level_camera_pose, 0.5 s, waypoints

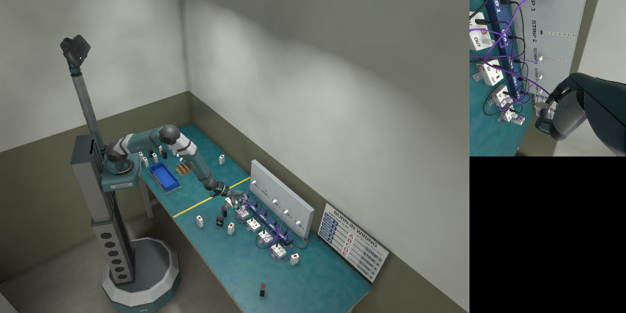R 71 1399 1210, 49 61 -62, 81 -4 59, 4, tips 20 32 107, 18 58 109, 6 45 62. Base. Camera 1617, 1 65 76, 100 -1 0
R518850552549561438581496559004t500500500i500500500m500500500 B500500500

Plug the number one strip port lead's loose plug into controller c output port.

R537863559552560439577497563000t502528480i507473478
